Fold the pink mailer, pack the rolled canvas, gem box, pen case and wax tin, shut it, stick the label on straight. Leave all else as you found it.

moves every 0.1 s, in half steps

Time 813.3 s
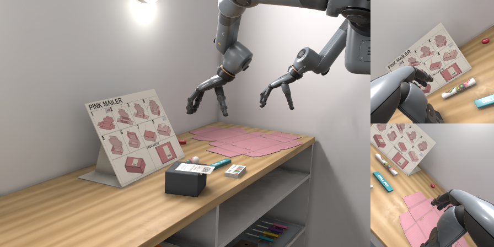C513 R594585726500600500408500540096t517487622i529606624m506607625r482607621e678473707 L523578654500600500592500460096t517513622i529394624m506393625r482393621e539479571

hold
R498498502
R489492506503502505500
R471482513506504511500
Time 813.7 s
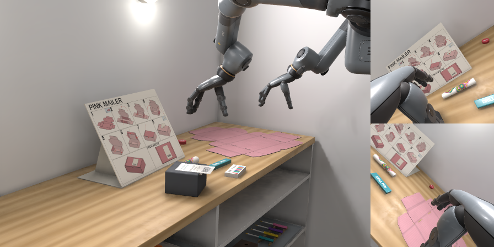C513 R593584727499600501409498541096t517487622i529606624m506607625r482607621e678473707 L523578654500600500592500460096t517513622i529394624m506393625r482393621e539479571

R455468522509506518500e518526499
R443452534514510523500e525538498
R441438548517516528500e529546497
R442422563521522530500e536556494
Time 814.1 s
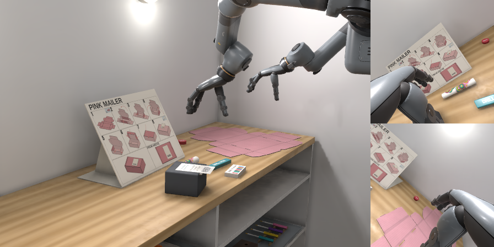C513 R581574734483598511414480546096t517487622i529606623m506607625r482607621e683481706 L523578654500600500592500460096t517513622i529394624m506393625r482393621e539479571

R456410577521530530500e537572488
R476402589520538526500e537576484
R504402600518544524500e534584480
R536410604513548519500e534594471
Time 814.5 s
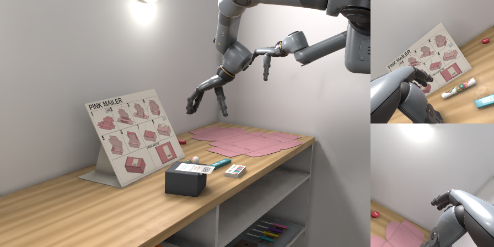C513 R576551757470589533439455565096t517487622i529606623m506607625r482607621e690496703 L523579654500600500592500460096t517513622i529394624m506393625r482393621e539479571

R571426602504552511500e531596465
R599444593495554505500e524594460
R622468577488550500500e516594454
R634488557483544495500e511590449
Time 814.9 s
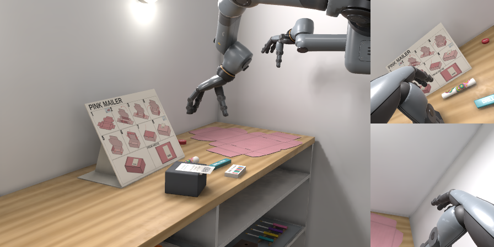C513 R599541776480591537468459585096t517487622i529606623m506607625r482607621e696516695 L523578654500600500592500460096t517513622i529394624m506393625r482393621e539479571

R640504535477538492500e503584448
R638516513474530489500e497578449
R629524495472522487500e491570450
R617530480472514487500e488562453
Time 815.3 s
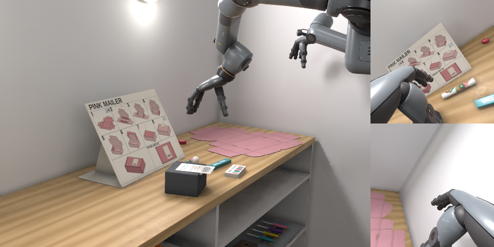C513 R628546777493598520483479596096t517487622i529606623m506607625r482607621e696533683 L523578654500600500592500460096t517513622i529394624m506393625r482393621e539479571

R603530472474508487500e485552457
R587530467475502489500e485544461
R569526468479500492500e487532469
R550522472485500495500e490524478
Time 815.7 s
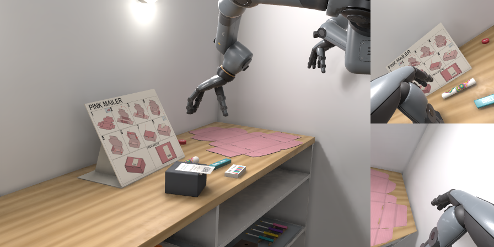C513 R646552769499600503484496599096t517487622i529606623m506607625r482607621e693543675 L523578654500600500592500460096t517513622i529394624m506393625r482393621e539479571

R530514481491500496500e492514486
R514506490494500497500e497506495
Re498500500
R500500500
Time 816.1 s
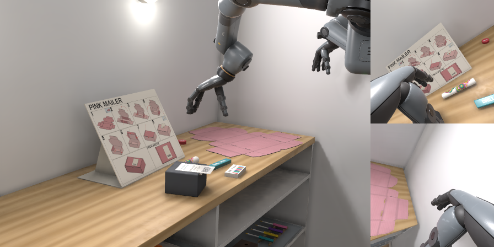C513 R648553767500600500484500599096t517487622i529606623m506607625r482607621e692545673 L523578654500600500592500460096t517513622i529394624m506393625r482393621e539479571

hold
hold
B500500503
B501500512
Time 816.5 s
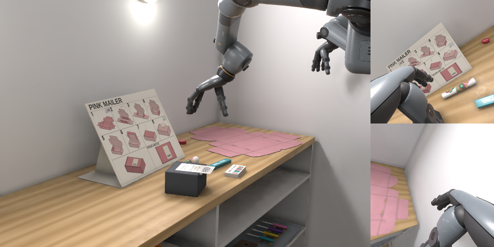C513 R648554768500600500483500599096t517487622i529606623m506607625r482607621e692545673 L522578654500600500592500460096t517513622i529394624m506393625r482393621e539479571

B502500526
R496498499 L496500497 B503500541
R492498497 B504500552
R492498497 B506500561
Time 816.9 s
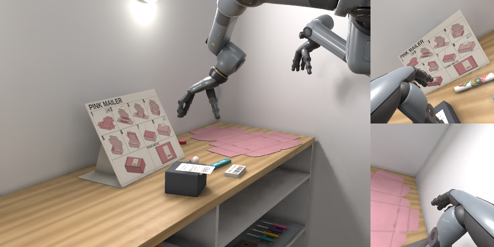C513 R623554767500600500471500596096t517487622i529606623m506607625r482607621e681545677 L513578638500600500596500472096t517513622i529394624m506393625r482393621e540479560

R494498497500498500500 L497500495 B506500568
B506500573
B506500575
B507500575
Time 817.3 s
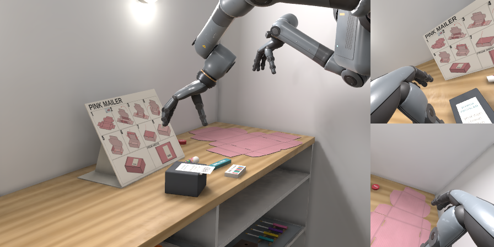C513 R585553759500600500452500588096t517487622i529606623m506607625r482607621e657545683 L502578612500600500600500491096t517513622i529394624m506393625r482393621e544479538

L502500498 B506500573
B506500568
B505500560
B504500550
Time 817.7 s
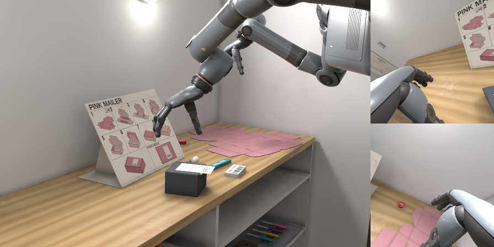C513 R545553741500600500434500575096t517487622i529606623m506607625r482607621e634545684 L497579579500600500599500513096t517513622i529394624m506393625r482393621e553479519

B503500539
R506500503 B503500525
L501498504 B502500512
R503502505500502500500
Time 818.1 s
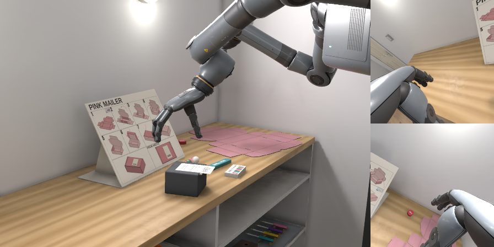C513 R534553735500600500429500571096t517487622i529606623m506607625r482607621e624545683 L497578569500600500598500520096t517513622i529394624m506393625r482393621e558479511

R503502505
L502500502
hold
hold
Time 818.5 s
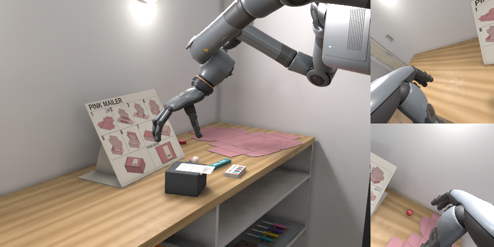C513 R534554735500600500430500571096t517487622i529606623m506607625r482607621e624545683 L497578570500600500598500520096t517513622i529394624m506393625r482393621e558479512

hold
hold
hold
hold
L502500502502500500500
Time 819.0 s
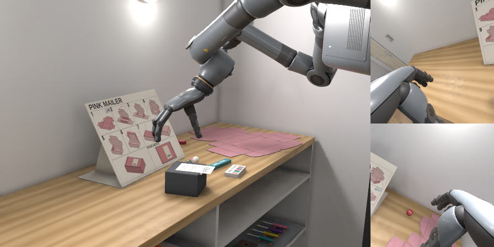C513 R534554735500600500430500571096t517487622i529606623m506607625r482607621e625545683 L497578570500600500598500520096t517513622i529394623m506393625r482393621e558479512

L509504508507496497500
L519510518516492491500
L529516532525486486500e502514490
L539518544536480482500e502516488
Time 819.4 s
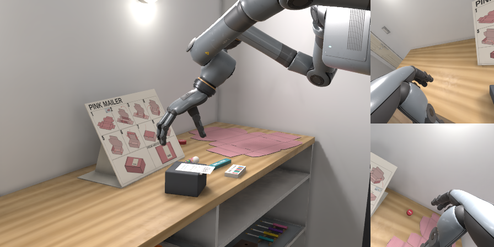C513 R534554735500600500430500571096t517487622i529606623m506607625r482607621e624545683 L501580575506599511596492525096t517513622i529394623m506393625r482393621e558481510

L547516557545474476500e503522484
L551510568554466469500e504534478
L553500577561460464500e504536476
L550488582568452459500e509542471
